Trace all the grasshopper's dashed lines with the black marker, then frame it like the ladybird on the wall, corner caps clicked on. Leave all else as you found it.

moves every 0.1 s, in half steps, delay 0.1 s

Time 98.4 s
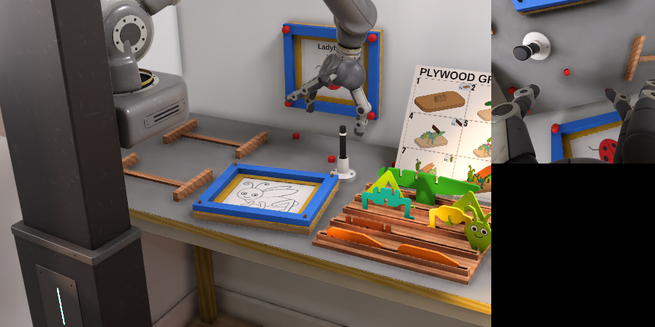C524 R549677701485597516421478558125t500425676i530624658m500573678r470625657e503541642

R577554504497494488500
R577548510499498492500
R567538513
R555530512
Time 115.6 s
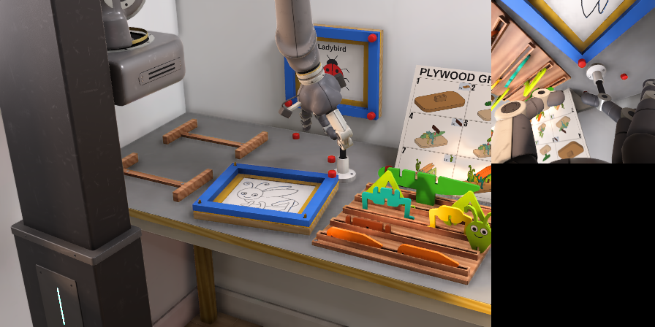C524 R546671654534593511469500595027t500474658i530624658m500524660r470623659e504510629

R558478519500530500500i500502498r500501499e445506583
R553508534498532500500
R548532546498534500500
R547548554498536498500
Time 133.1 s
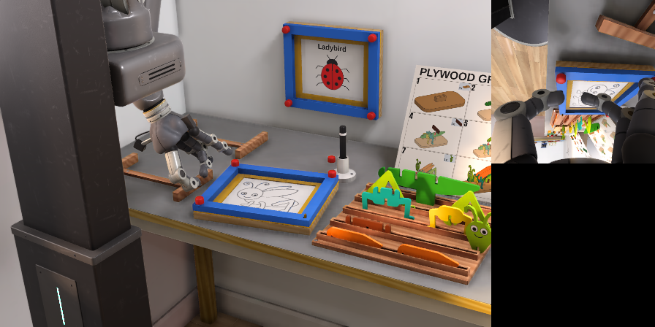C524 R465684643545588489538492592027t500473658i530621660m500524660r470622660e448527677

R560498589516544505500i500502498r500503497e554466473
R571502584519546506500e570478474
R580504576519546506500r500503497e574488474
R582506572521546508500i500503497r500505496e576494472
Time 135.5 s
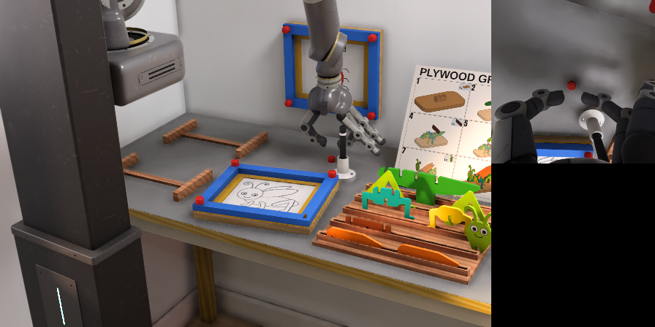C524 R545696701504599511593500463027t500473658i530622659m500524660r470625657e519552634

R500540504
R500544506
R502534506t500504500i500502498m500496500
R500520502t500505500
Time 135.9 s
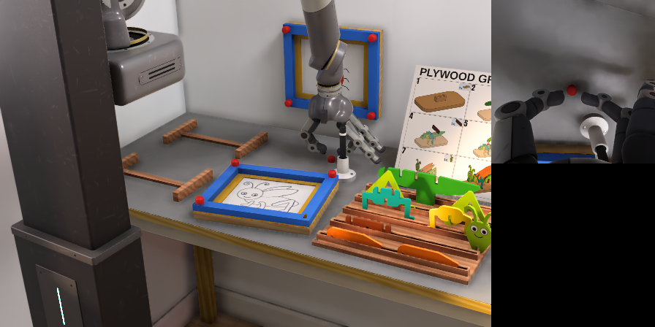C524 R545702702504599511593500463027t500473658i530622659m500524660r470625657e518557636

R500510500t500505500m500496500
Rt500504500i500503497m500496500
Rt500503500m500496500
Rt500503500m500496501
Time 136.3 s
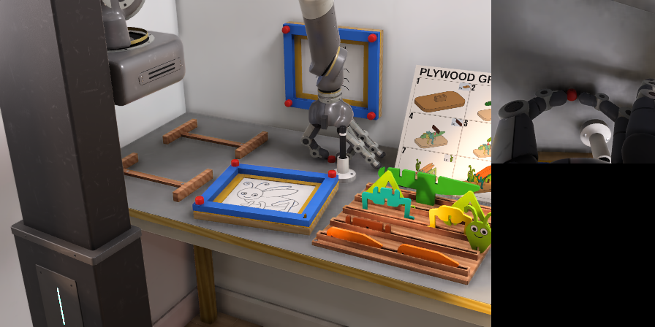C524 R546705702504599511593500463018t500478658i530621660m500519660r470625657e518560637

Rt500504500m500496501
Rm500495500
Rt500501499m500497498r500499501
Rt500501498i500501499m500495497r500496504
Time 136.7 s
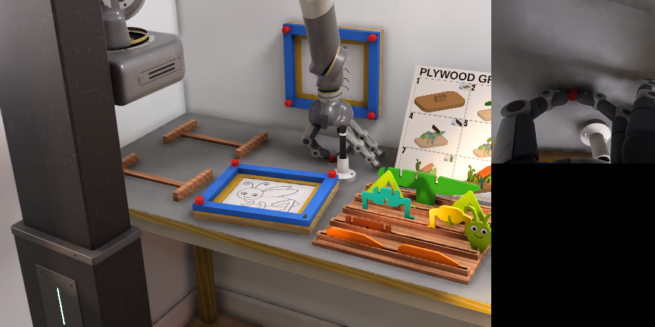C524 R546705702504599511593500463013t500480659i530621661m500516661r470625657e518560637

Rt500504498i500499500m500493497r500494505
Rt500504498i500499501m500494498
Rr500496503
R498490500t500505498i500501499m500493497r500494504
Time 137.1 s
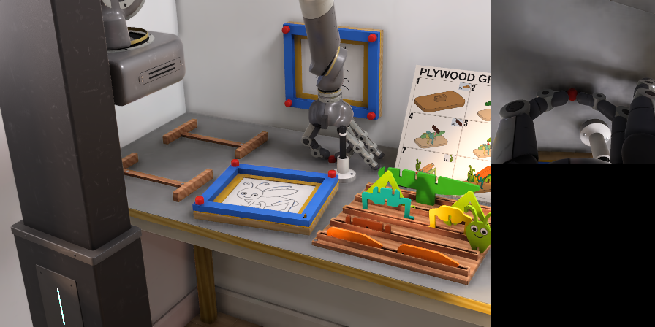C524 R546705702504599511593500463013t500480658i530617664m500516660r470619661e518560637

R496472500t500505497i500499501m500492496r500493505
R480454504t500506497i500497502m500491496r500492506
R453446510i500496503m500490495r500493505
R425450516500502500500t500507497i500496503r500493504
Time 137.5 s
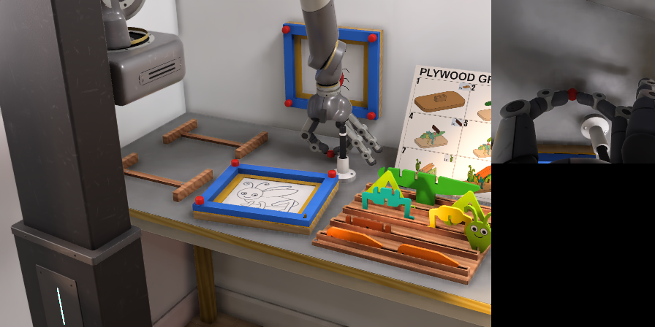C524 R542698703505599512593500463012t500480658i530616664m500516660r470612667e516550638

R407462518t500507496i500495504m500489494r500495503
R401468512498504500500t500508496i500495504m500488494r500495503e446436551
R400470502498508500500m500487493r500495503e436434553
R402470484500512502500t500509495i500499501r500494503e432432548
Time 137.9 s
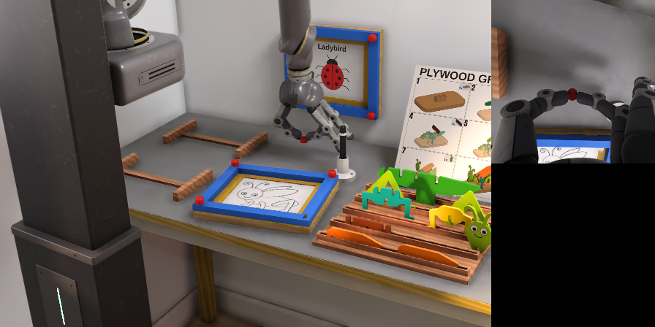C524 R525690706505599511592500461012t500480659i530612668m500516660r470606671e508539645

R410474459500520502500i500499500m500486492r500495503e425430542
R424478434498526500500r500495502
R439482417498530500500i500499500r500495502
R456484405500532500500
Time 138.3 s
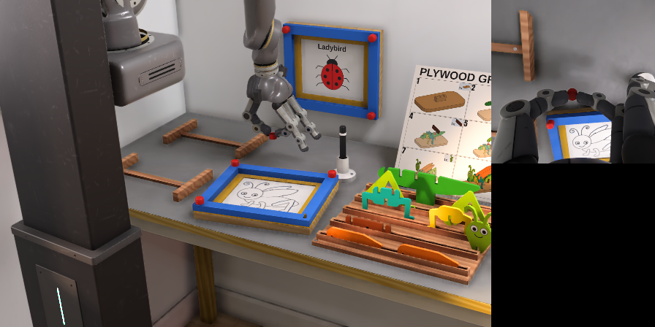C524 R505685697507599511586500448012t500480659i530606671m500515660r470599674e491524655

R468488398500534500500
R472490398498534500500
R474490398498534500500
R479492395498534500500
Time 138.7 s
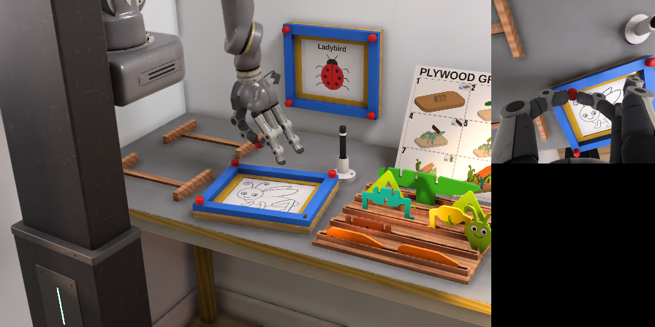C524 R497681676509599509570500428012t500480659i530602674m500515660r470596676e475516661

R489494393498532500500
R501498394498532500500
R514504397500530500500
R528508399500528500500e557518481
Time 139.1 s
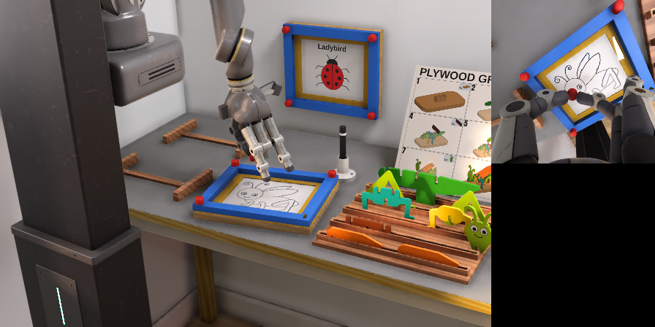C524 R495680649511599506546500411012t500480659i530602674m500515660r470596676e473516663

R540510402498526500500e574520468
R552512405498524502500e577522462
R561516413500522500500e580524453
R564518419500520500500
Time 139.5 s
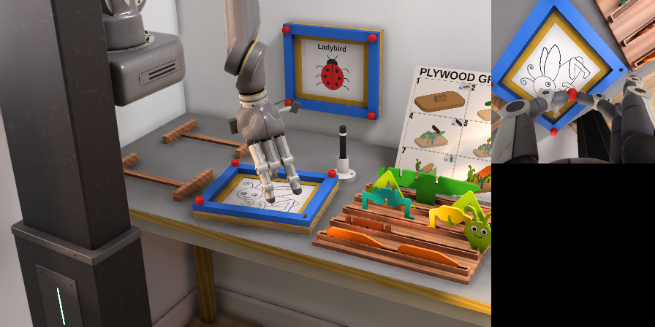C524 R503682631511599504530500405012t500480659i530602674m500515660r470596676e486520658

R564516421498520500500
R559518431500518500500
R546522444500514500500
R529526461500508500500
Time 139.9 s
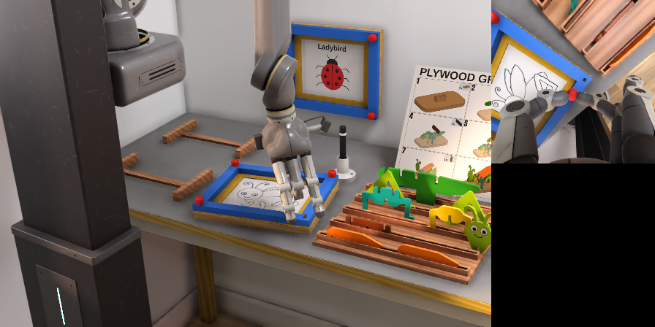C524 R517686614512599502516500401012t500480659i530602674m500515660r470596676e502524645

R515528483500504498500
R504522496e508524505
Re504508502
hold
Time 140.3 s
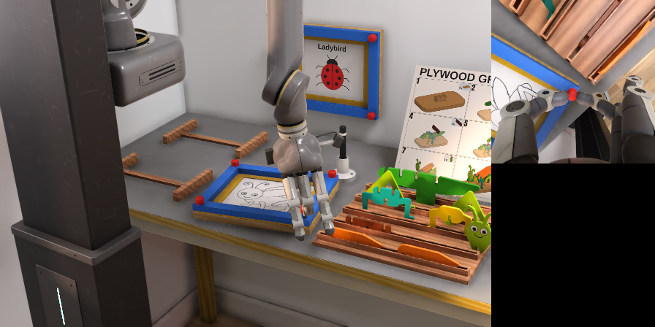C524 R521692609512599502512500401012t500480659i530602674m500515660r470596676e508531641

R500500500
hold
R500502502t500514492m500479487r500501500
R500504504t500517490m500475484
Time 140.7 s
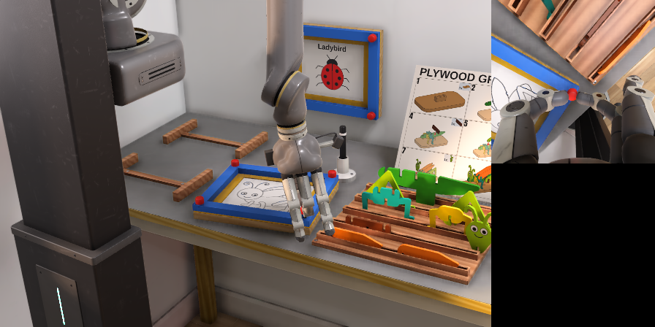C524 R521692609512599502512500401012t500480659i530602674m500515660r470596676e508531642

R498506504i500506496r500499500
R498510502m500474483r500498501
R500512500
R500514500
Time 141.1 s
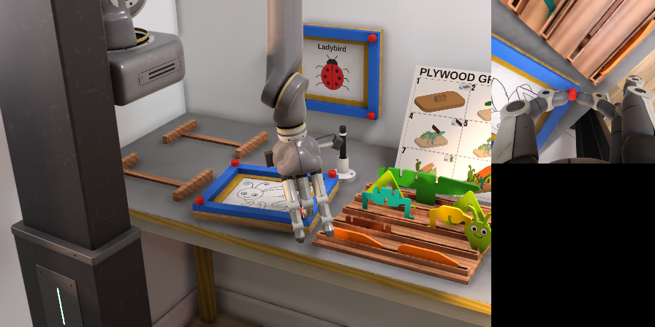C524 R521693609512599502512500401012t500480659i530603674m500515660r470595676e508532643

R500518500
R500520500
R498522500
R498522500498500502500
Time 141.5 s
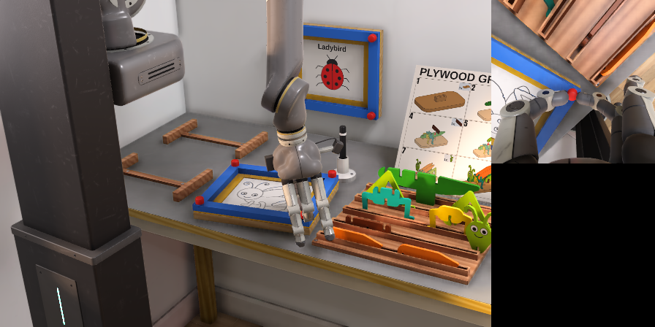C524 R521695609513599502511501401012t500480658i530603673m500516660r470595676e509535643

hold
hold
R498510500t500513493i500504498m500480490
R498502500t500505498i500501499m500492497
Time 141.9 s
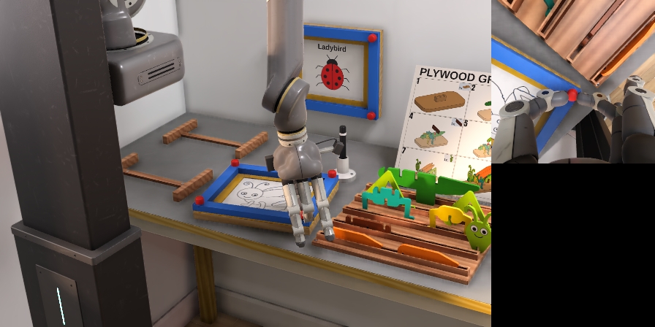C524 R521696609512599502511500401013t500480658i530603673m500516659r470595676e509535643

R498500500t500499500i500499500m500501500
R498500500t500497500i500499501m500502500
Rt500496500i500496502m500503500
R500494500t500499500i500498502m500501500r500502499
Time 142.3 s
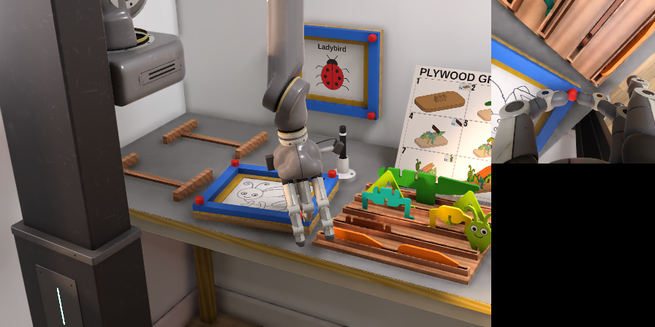C524 R521695609512599501511500401014t500480658i530603673m500516659r470595676e509534643

R500480500t500493500i500511493m500509500r500515492
R500464500t500485502i500515490m500516500r500517491
R500442500t500486501i500511492r500520488
R500424500t500490500i500512490m500510500r500516489e481414461
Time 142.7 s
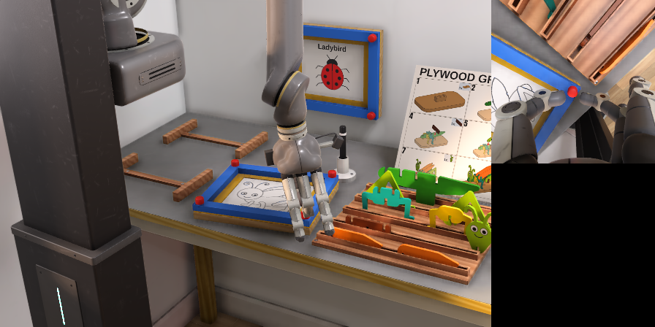C524 R521691609512599501511500401028t500473658i530610669m500524659r470606671e507530642

R500418500i500510492r500512490e476404450
R500420498i500509492r500508493e473406444
R500428500i500505496e473418444
R502442500r500505496e475432446
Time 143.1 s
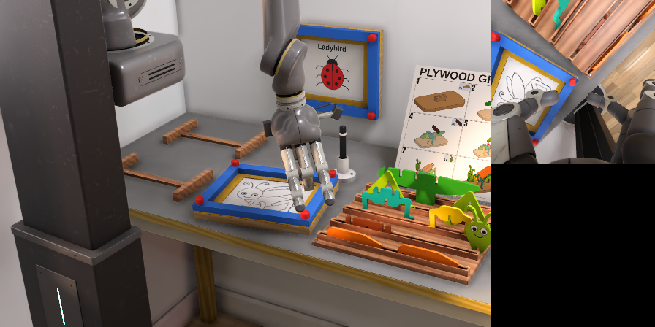C524 R521674609512599501511500401047t500463658i530623658m500534660r470620661e502510633

R500458500i500504497e482452453
R500472500i500502498
R500486500
R500496500
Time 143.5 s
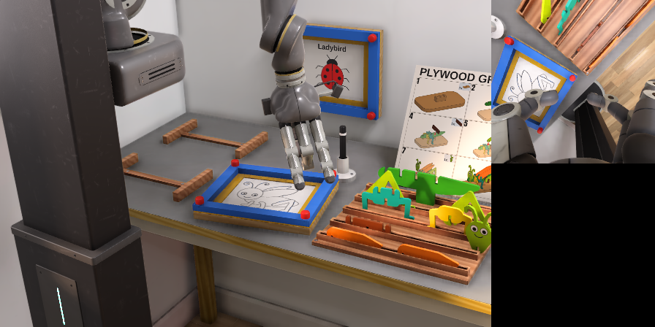C524 R521664609512599501511500401048t500463658i530624657m500534660r470624657e497499624

R500500500i500502498
hold
hold
hold
